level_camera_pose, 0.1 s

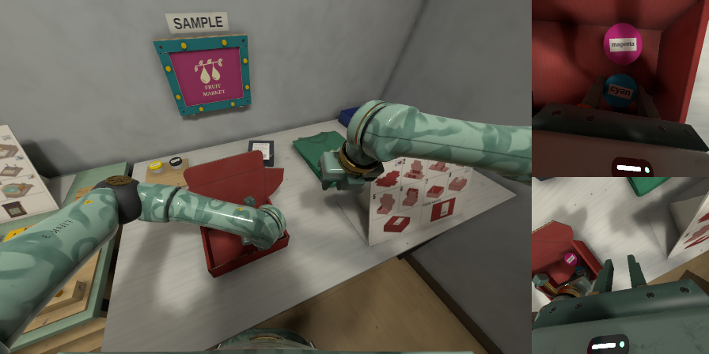R 170 342 294, 0 95 31, 100 0 1, 26. L -21 551 254, -9 95 31, 97 2 23, 51. Base. Head 0 47. Camera 1376, 0 73 69, 100 0 0
R542585323500595531600500501026 L495638313491595531597502523051 B500500500 E500500

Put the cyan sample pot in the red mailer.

R542586324500595531600500501026 L495639313491595531598502522062
